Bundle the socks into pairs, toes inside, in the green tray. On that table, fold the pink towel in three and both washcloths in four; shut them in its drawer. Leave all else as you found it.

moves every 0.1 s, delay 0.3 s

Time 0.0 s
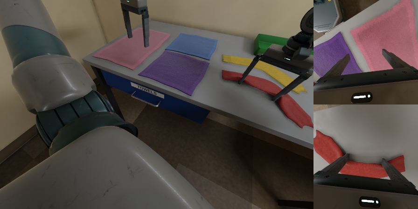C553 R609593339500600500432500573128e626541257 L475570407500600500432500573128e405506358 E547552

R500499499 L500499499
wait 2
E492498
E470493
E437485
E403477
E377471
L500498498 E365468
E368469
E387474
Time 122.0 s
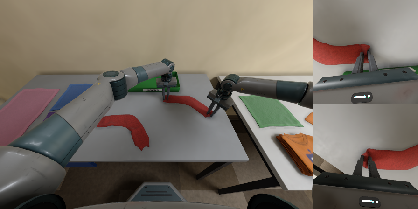C549 R588656363498600503443497582010e642562301 L517656400503600500400503498011e456574339 E500549

hold
hold
R499500500501500500495 L500500499500500500495
R499500499501500500495 L500500498500500500495
hold
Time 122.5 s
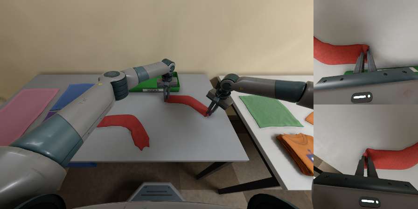C549 R587656364497600503443496582010e642562301 L518656400504600500400504498011e456574339 E500549

L499500498
hold
hold
hold
hold
hold
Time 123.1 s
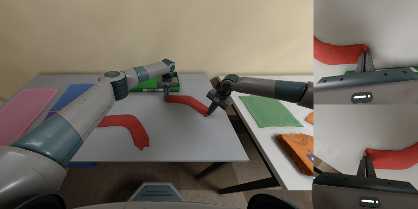C549 R587656364497600504443495582003e642562301 L518656400504600500400504498004e456574339 E500549

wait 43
R496482497 L496483497e494488502
R492465495 L492465495
R488450494 L488450493
R486448492e500476502 L485447491
R484451491 L483451491
R483456491 L482457491
R482466491 L482466491e478482502
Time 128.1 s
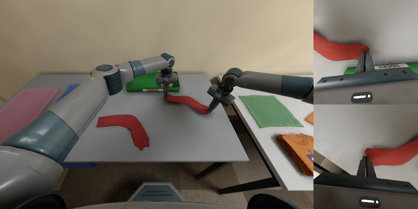C549 R583643363497600504443495582003e643556300 L515643398504600500400504498004e448566341 E500549

R480474491 L480475490e477486501
R476484490499500500500 L477484489e474489500
R473491489499501500500 L473491488
R468496488 L468495487
R464496487499501499500 L464496487500499500500
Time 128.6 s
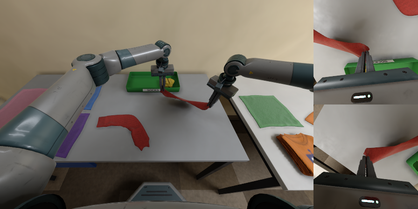C549 R576629359497600504443495582003e641550301 L507630395504600500400504498004e436559343 E500549

R458496486 L459496486500499501500
R454496485499501499500 L455497485
R450497484 L451497484499499501500
R448497484499501500500e467497530 L449498483
R445498483e463496531 L446498482
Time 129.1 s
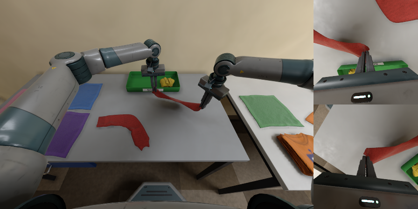C549 R561627354498600503444497583003e634549310 L492628390503600501400503497004e419557341 E500549

R443498482500501500500 L444498482499499501500
R442498482500501500500 L442498481
R441497482500502500500 L442498481e452499479
R441497482 L442498481500499501500e451496476
R442498481499501500500 L443498481
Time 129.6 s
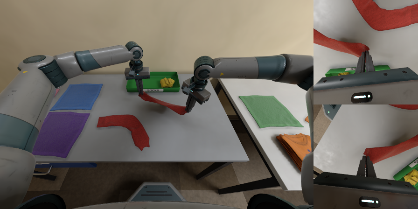C549 R538627348499600502445497583003e619548322 L470628383502600500400502496004e398557335 E500549

R443499481499501500500 L444498481500499501500
R445498482e448499522 L447497481
R448498482 L449498481499499501500
R451498482500501500500 L452498481
R455499482 L455499481499499501500
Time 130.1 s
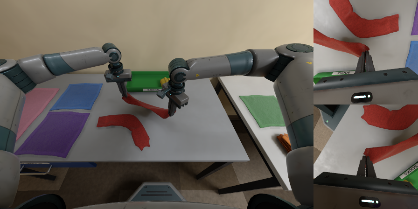C549 R514626341499600501447499585003e598548334 L446627376502600501400502495004e377556323 E500549

R458499482499502500500 L459498482500499501500
R464499483 L464499483500499501500
R469499484 L469498484500499501500
R476499485 L476499484
R481500485500501501500 L482499485500499501500
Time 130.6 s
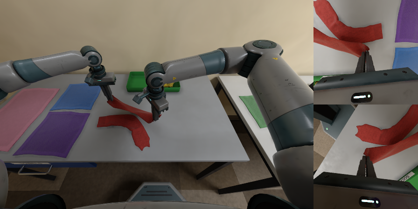C549 R495626334500600500448500585003e578548340 L427627369501600500400501493004e363556311 E500549

R487505486 L487505486e490498489
R491511487e488508502 L491511487e492503491
R494519488e490511501 L494518488e494508492
R495523488e490514501 L495523488e495511493
R495525487 L495524487
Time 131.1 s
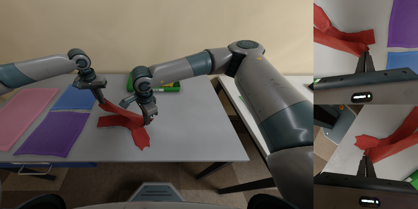C549 R486627328500600500449500586003e570549342 L419628363500600501400500492004e357555305 E500549

R494522486 L495522486
R495519486500500500500 L495518486
R495518485 L494517485
R495517486 L494517486
R495517487 L495517487
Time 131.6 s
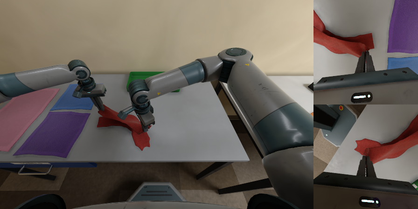C549 R484638323500600500449500586003e565556342 L417638358500600500400500492004e354560301 E500549

R495517489 L496518489
R496518491 L496517491
R497518491 L497518491
R498519492 L497518492
R498518493 L498518493
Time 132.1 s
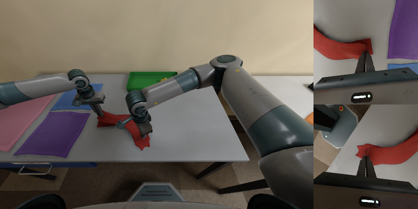C549 R481645319500600500449500586003e561562342 L414646353500600500400500492004e352563297 E500549

R498517495 L499517494
R499512496 L500511497
L500505498
hold
hold
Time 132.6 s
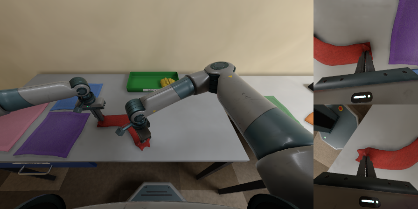C549 R480653316500600500449500586003e559567341 L413654351500600500400500492004e351567295 E500549

hold
hold
hold
R502499499
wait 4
R503499496500500500510 L497499499500500500509
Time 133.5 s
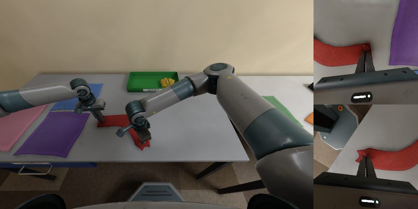C549 R480654316500600500449500586003e559568341 L413654351500600500400500492004e351567295 E500549

R506499492500500500524 L494499498500500500521
R507499490 L491499498
R506499490500500500514 L491499498500500500513
R505499492 L492499499
R504499493500500500514 L494499499500500500512
R504499495 L496499499
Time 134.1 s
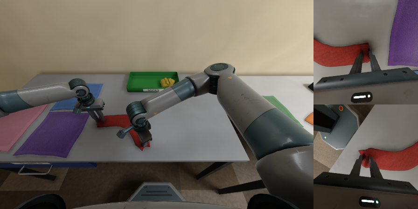C549 R482654314500600500449500586040e560568341 L410654350500600500400500492037e350567294 E500549

R503499496500500500505 L497498499
R502498498500501500500 L498495499500501500500e500495501
R500496500501501500506 L499491499500502500500
R499493502501501501500 L500484499500503500500
R498490503502501501506 L501478498500504501500
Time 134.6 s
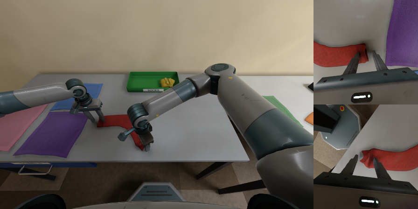C549 R483653312500600500449500586060e560568341 L408654350500600500400500492050e349566292 E500549

R497487504501502501500 L501470499500504501500
R496485506501502501505 L501465499500504500500
R495483508501502501500 L501461500500503500500
R495483509 L501461499500503500500
R497488506 L501471499
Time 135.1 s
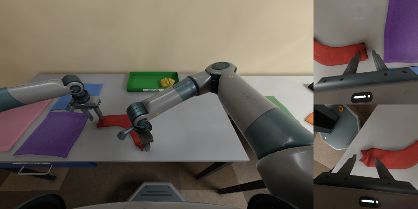C549 R482650313499600502451498587077e560566341 L408646350500600500400500497050e348562292 E500549

R499493503501500500500
L501494499
hold
hold
hold
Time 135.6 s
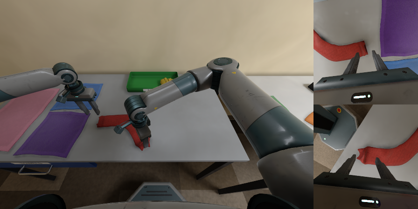C549 R480645316498600503452497588077e560562342 L408634350500600500400500500050e347558291 E500549

R502500499
B500501500
R503500499 B500502500
R504499499 B500503500
R505499499 B500503500
R506499499 B500504500
R506499499 B500504500
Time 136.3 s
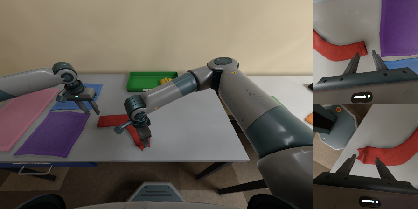C549 R480645316498600503452496588077e560562342 L408634350500600500400500500050e347558291 E500549

R507499499 B500505500
R508499499 B500506500
R509499499 B500507500
R510499499e509497500 B500507500
R511499499e510496500 B500508500
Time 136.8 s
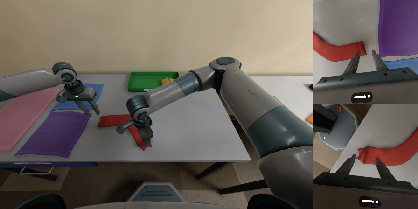C549 R483645316498600503452496588077e562562342 L408634350500600500400500500050e347558291 E500549

R512499499 B500509500
R512500499 B500509500
R512500499 B500509500
R514499499 B500510500
R514499499 B500511500
